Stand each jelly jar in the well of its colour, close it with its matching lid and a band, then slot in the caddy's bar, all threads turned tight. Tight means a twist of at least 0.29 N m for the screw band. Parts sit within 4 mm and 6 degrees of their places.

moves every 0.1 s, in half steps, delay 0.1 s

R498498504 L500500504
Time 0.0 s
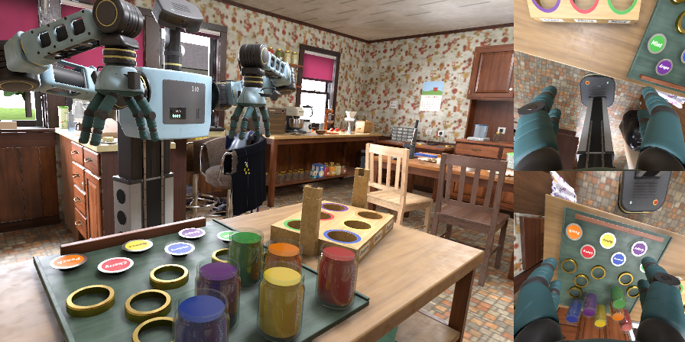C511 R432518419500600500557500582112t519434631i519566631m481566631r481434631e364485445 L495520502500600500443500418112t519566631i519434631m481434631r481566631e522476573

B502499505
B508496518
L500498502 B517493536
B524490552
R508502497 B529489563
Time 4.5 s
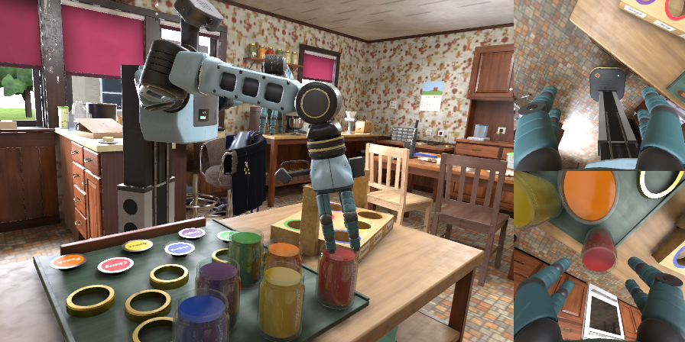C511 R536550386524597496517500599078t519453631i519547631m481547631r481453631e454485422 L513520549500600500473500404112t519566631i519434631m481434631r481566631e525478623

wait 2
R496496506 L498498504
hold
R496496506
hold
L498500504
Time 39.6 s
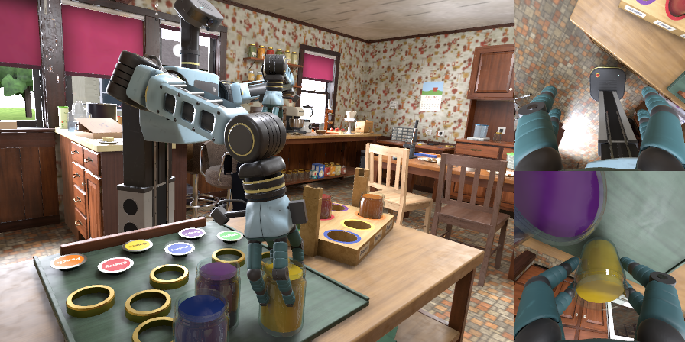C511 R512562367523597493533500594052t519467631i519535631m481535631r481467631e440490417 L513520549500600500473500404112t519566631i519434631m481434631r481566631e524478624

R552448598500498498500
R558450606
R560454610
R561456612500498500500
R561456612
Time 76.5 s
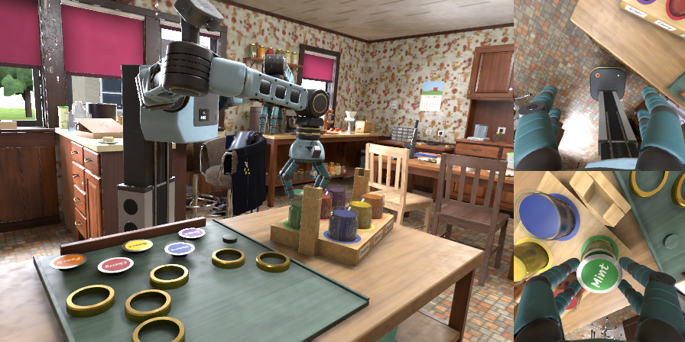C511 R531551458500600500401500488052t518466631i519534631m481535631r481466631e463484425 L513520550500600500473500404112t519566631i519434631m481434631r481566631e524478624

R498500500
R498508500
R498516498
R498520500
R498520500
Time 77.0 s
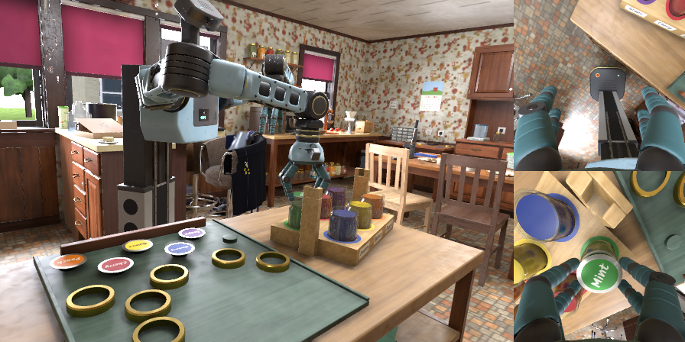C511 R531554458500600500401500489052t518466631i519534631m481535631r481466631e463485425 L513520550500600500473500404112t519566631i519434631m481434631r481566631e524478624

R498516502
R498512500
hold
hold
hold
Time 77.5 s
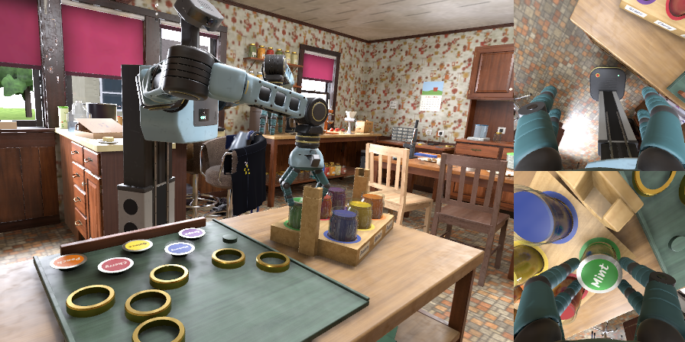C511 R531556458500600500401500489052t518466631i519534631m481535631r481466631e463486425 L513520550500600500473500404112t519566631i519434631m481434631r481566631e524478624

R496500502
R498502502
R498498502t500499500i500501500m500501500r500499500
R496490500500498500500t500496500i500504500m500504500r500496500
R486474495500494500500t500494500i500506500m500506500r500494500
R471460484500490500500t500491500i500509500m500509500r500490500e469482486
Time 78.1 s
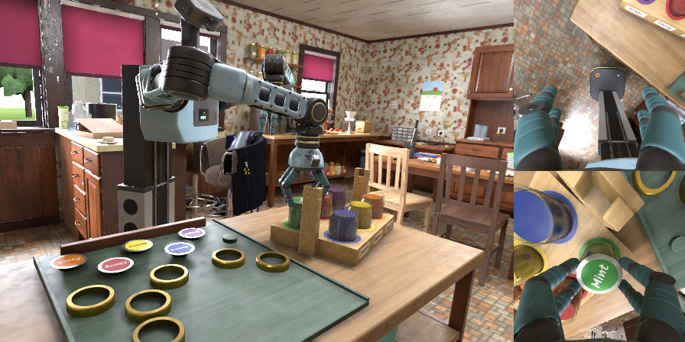C511 R531556458500600500401500488056t518464631i519536631m481536631r481464631e462485425 L513520550500600500473500404112t519566631i519434631m481434631r481566631e524478624

R441454466500480500500
R416456448500472500500r500495500
R397470432500466502500
R388482422500464502500
R387500416500464502500
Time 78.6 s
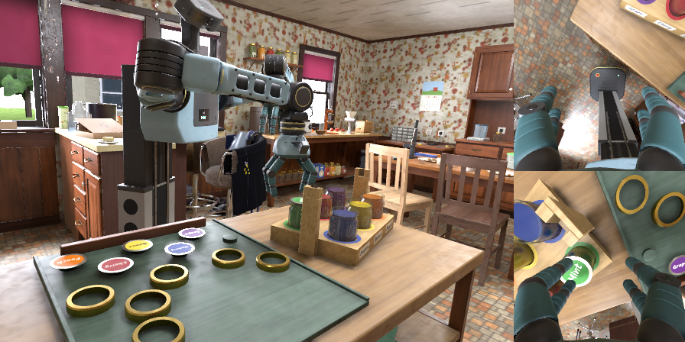C511 R518548450501600500404501473071t518456631i519544631m481544631r481456631e448484419 L513520550500600500473500404112t519566631i519434631m481434631r481566631e524478624

R391514412500464502500
R397526410500468502500
R401532407498470502500
R404536403498474502500
R406538401498476502500
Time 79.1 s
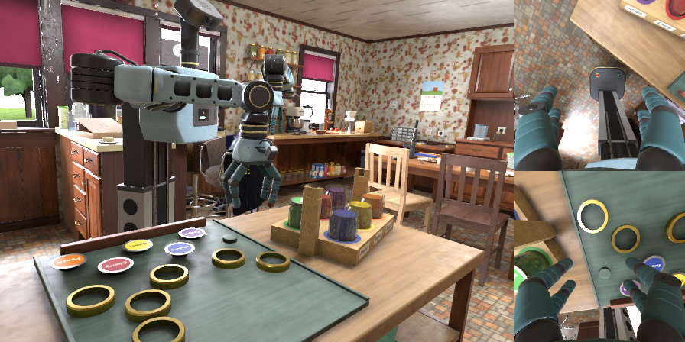C511 R494551429501600501414501448072t518456631i519544631m481544631r481456631e415494418 L513520549500600500473500404112t519566631i519434631m481434631r481566631e524478624

R410538397498478502500e420528526
R416538394498480502500e434524525
R419536390498482502500e444522524
R423538387498486500500e461516519
R427538385498488500500e473510514
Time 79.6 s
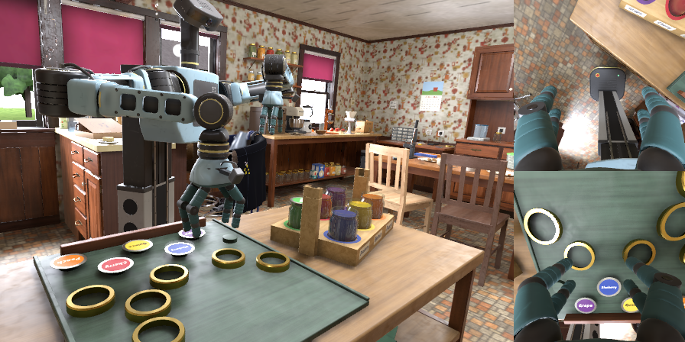C511 R476560406500600501423501436072t518456631i519544631m481544631r481456631e400499424 L513520549500600500473500404112t519566631i519434631m481434631r481566631e524478624

R433536383498490500500e486504507
R437534380498492502500e506502498
R443534384
R454530401
R464528424496498500500
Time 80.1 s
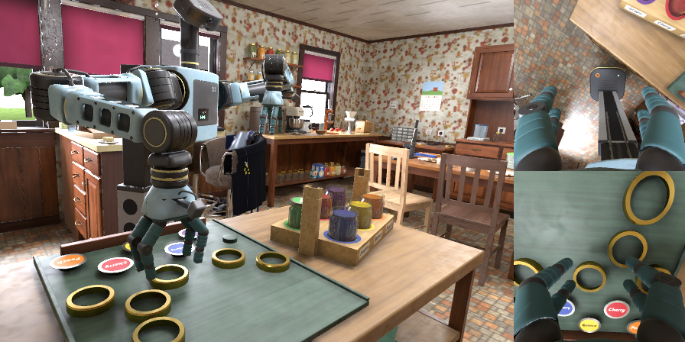C511 R462568381500600502427501431072t518456631i519544631m481544631r481456631e401499423 L513520549500600500473500404112t519566631i519434631m481434631r481566631e524478624

R479516455
hold
hold
hold
hold
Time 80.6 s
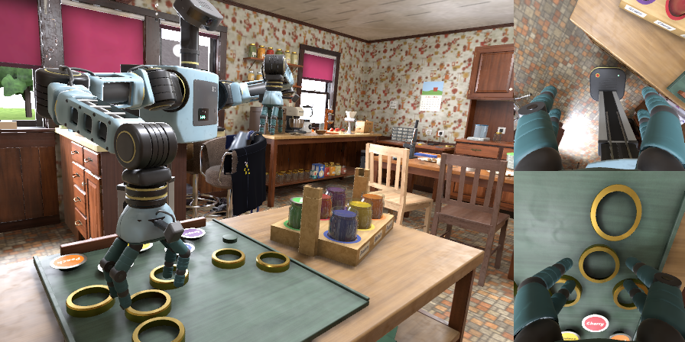C511 R459571373500600500428500431072t518456631i519544631m481544631r481456631e402498422 L513520549500600500473500404112t519566631i519434631m481434631r481566631e524478624

R500510502
R500522502
R500532502
R498532502
R498526502
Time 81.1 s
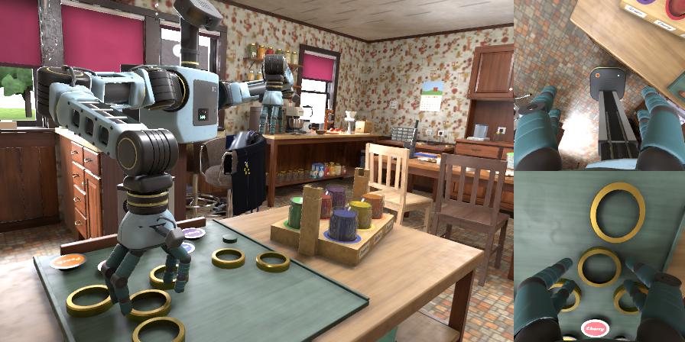C511 R459574373500600500428500431072t518456631i519544631m481544631r481456631e404498422 L513520549500600500473500404112t519566631i519434631m481434631r481566631e524478624

R498518502
R498510502
hold
hold
hold
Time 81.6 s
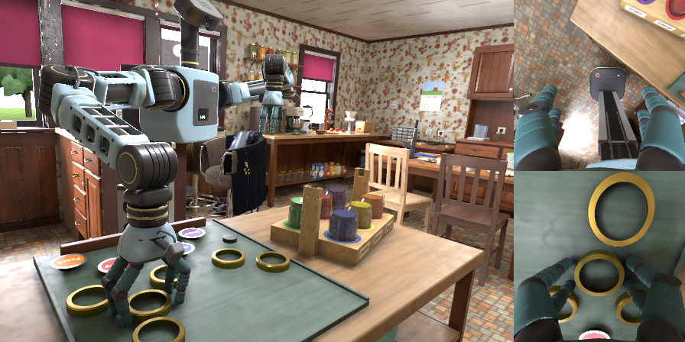C511 R459578373500600500428500431072t518456631i519544631m481544631r481456631e405498421 L513520549500600500473500404112t519566631i519434631m481434631r481566631e524478624

Rt500507500i500495500m500495500r500506500
R498498502500496500500t500502500i500498500m500498500r500502500
Rt500508500i500489500m500489500r500511500
R500498502500494500500i500496500m500496500r500505500
R500498502500494500500i500496500m500496500r500505500
R500494504500492500500i500496499m500496499r500504499
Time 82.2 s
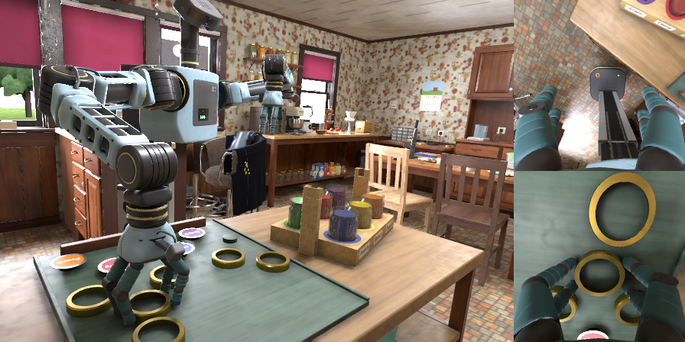C511 R459578373500600500430500429060t518463631i519539631m481539632r481461631e405498421 L513520549500600500473500404112t519566631i519434631m481434631r481566631e524478624

R507480512500490500500t500508499i500485498m500485498r500514498
R516464525500484500500t500515497i500475495m500476495r500524495
R536448549500472500500t500517497i500473494m500473494r500527494
R553440570500460500500e494502502
R569434585500450500500e502504500
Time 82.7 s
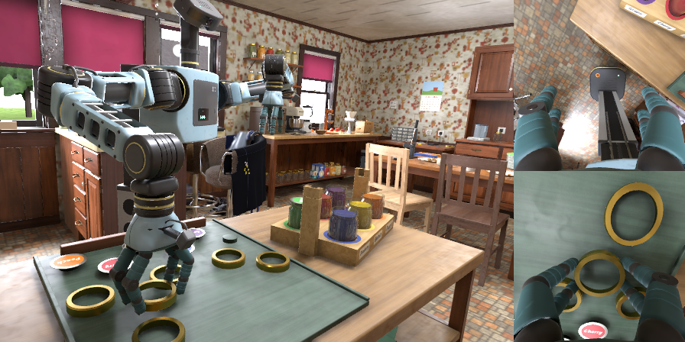C511 R462573376500600500437500422056t518465630i519537631m481537631r481463631e403498422 L513520549500600500473500404112t519566631i519434631m481434631r481566631e524478624

R573434591500446500500
R575432593502444500500
R577434594502444500500
R577434594502444500500
R577434594502444500500
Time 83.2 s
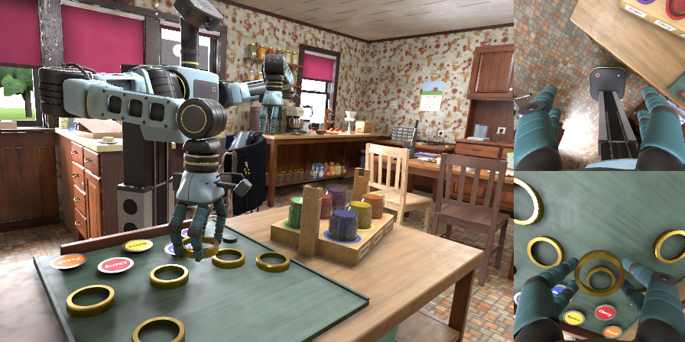C511 R479558397500600499475499403056t518465630i519537631m481537631r481463631e408496420 L513520549500600500473500404112t519566631i519434631m481434631r481566631e524478624

R575432595502444500500
R575432595502444500500
R575434595502444500500
R575434595502444500500
R578442596502444500500
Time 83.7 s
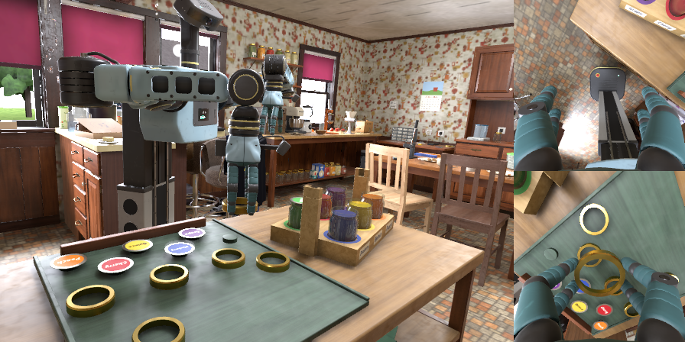C511 R496544416500600500517500401056t518465630i519537631m481537631r481463631e421491417 L513520549500600500473500404112t519566631i519434631m481434631r481566631e524478624

R580452600502442498500e590460499
R582468604500440498500e599458507
R584482604500438500500e605460514
R584494606500438500500e610468522
R584500606502438500500e611472530
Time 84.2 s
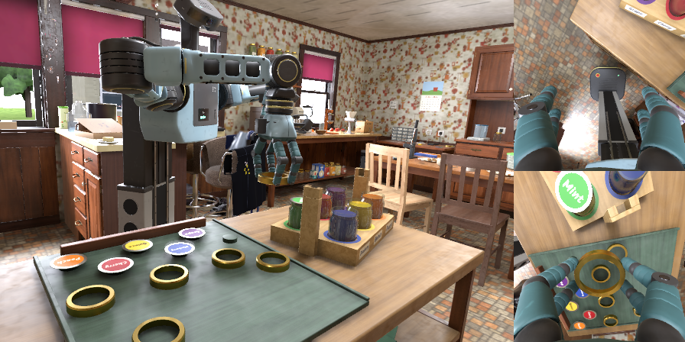C511 R514536438499600499558500418056t518465630i519537631m481537631r481463631e443482418 L513520549500600500473500404112t519566631i519434631m481434631r481566631e524478624

R580508600502440498500
R573516589502446498500
R553532566502460498500
R533548542502476498500
R516560521502488498500
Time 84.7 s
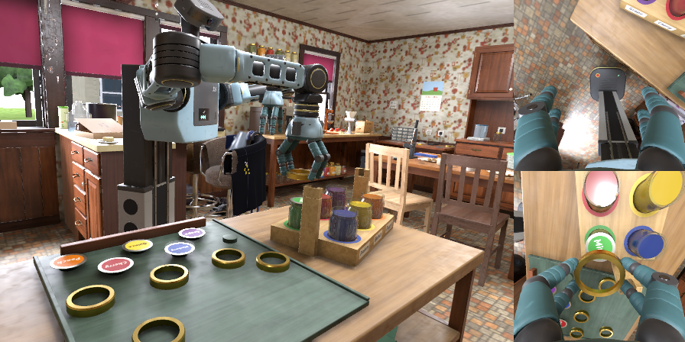C511 R530540456499600500585501447056t518465630i519537631m481537631r481463631e461481425 L513520550500600500473500404112t519566631i519434631m481434631r481566631e524478624

R503562508
R498544502
hold
hold
hold
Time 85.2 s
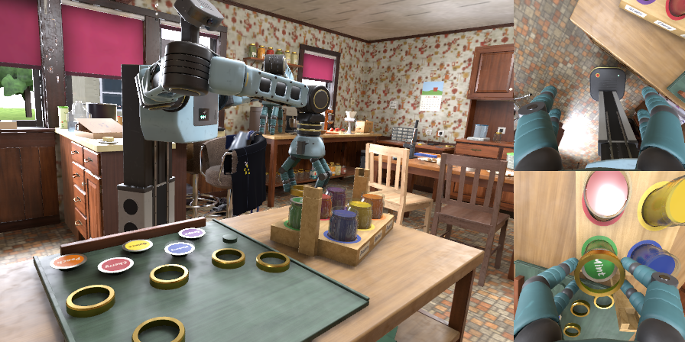C511 R531549458500600500586501450056t518465630i519537631m481537631r481463631e462484425 L513520549500600500473500404112t519566631i519434631m481434631r481566631e524478624

hold
R498504506488500497500
R497508510478500496500
R497512512476500498500
R497514508484500499500
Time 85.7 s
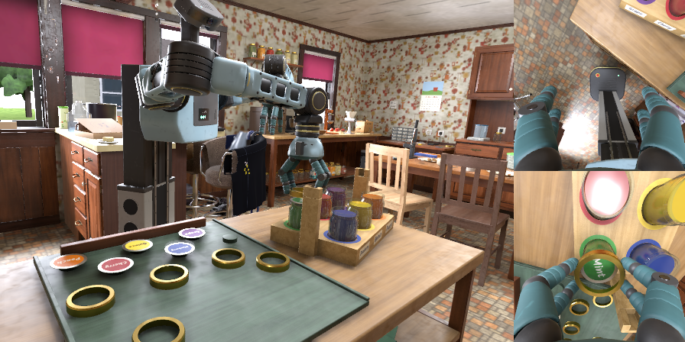C511 R531551459501600491586494450056t518465630i519537631m481537631r481463631e464483426 L513520549500600500473500404112t519566631i519434631m481434631r481566631e524478624

R496514504
R496512500
R498506494
R499504490
R499502490508500499500e494498496
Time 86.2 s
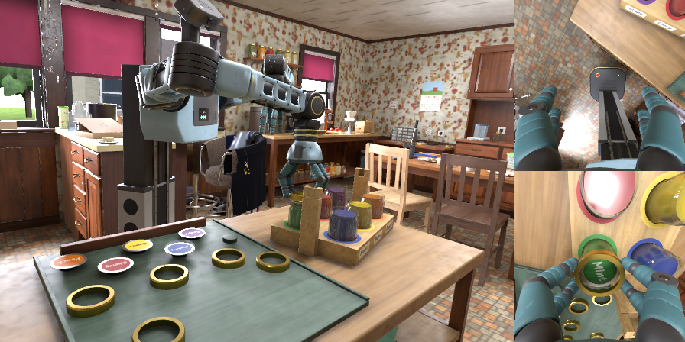C511 R531553458501599488586493450056t518465630i519537631m481537631r481463631e465484427 L513520550500600500473500404112t519566631i519434631m481434631r481566631e524478624

R500504494514500501500
R500506498518500501500
R498508500518500503500
R498510502
R498510502
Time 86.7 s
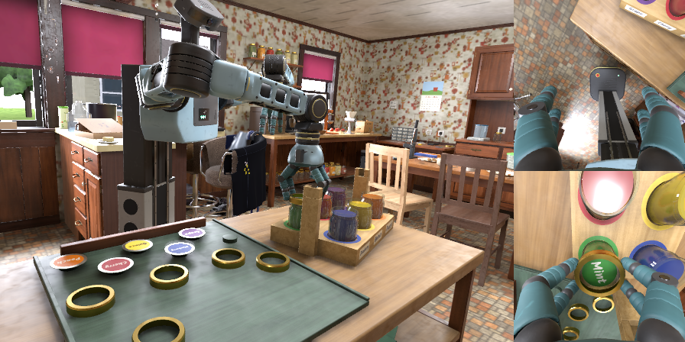C511 R531555458500600499586500450056t518465630i519537631m481537631r481463631e463485426 L513520550500600500473500404112t519566631i519434631m481434631r481566631e524478624

R498506504502500500500
hold
hold
R498504502500522500500
R498506502500546500500
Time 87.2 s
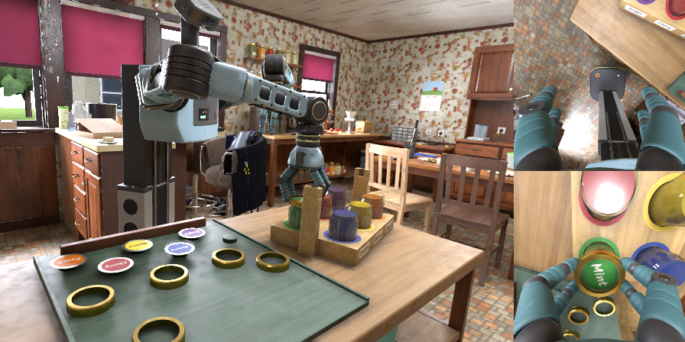C511 R531556458500600500585500448055t519465630i519536631m481536631r481463631e463485425 L513520549500600500473500404112t519566631i519434631m481434631r481566631e524478624

R498508502500580500500
R498508502500604500500
R498508502500620500500
R498508502500626500500e504494504
R498508502500628500500
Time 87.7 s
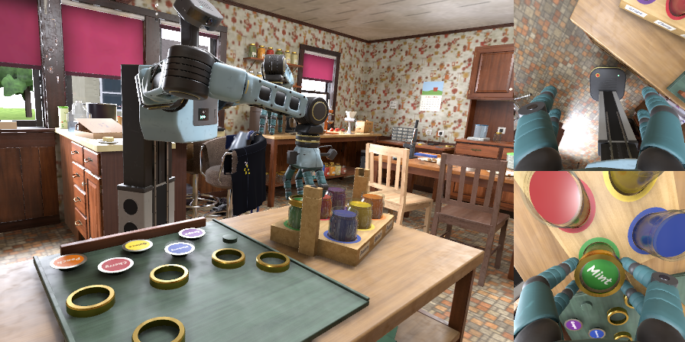C511 R531556458500600500537500407054t519465630i519536631m481536631r481464631e463485426 L513520550500600500473500404112t519566631i519434631m481434631r481566631e525478624

R498508502500630500500
R500506502500630500500
R500508500500630500500
R498508500500628500500
R498508500500628500500e502496502
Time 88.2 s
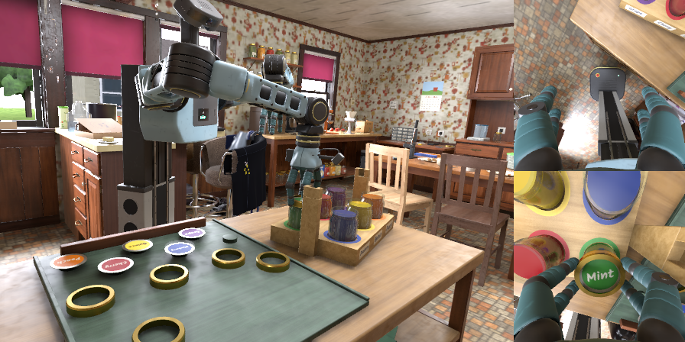C511 R531556458500600500446500416054t519465630i519536631m481537631r481464631e464484426 L513520550500600500473500404112t519566631i519434631m481434631r481566631e524478624

R498508500500628500500i501475495m501475495r501525495
R498508500500628500500i501475495m501475495r501526495
R498506500500630500500
R498508500500630500500
R498508500500630500500
